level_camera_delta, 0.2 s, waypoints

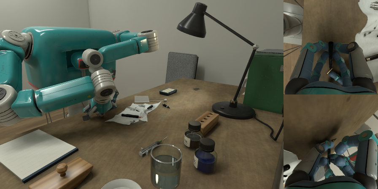R -177 302 695, -25 74 62, -27 -67 69, 6, tips 0 0 123, 19 0 91, 0 20 91, -19 0 91. L -144 284 766, 24 95 20, 93 -28 24, 15, tips 0 14 122, 14 0 122, 0 -14 122, -14 0 122. Camera 315, 0 31 95, 100 1 0

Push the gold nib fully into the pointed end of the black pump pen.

R500500500500500500501t500500500i500500500m500500500r500500501 L500500500500500500485t500495498i493500497m500506497r507500497
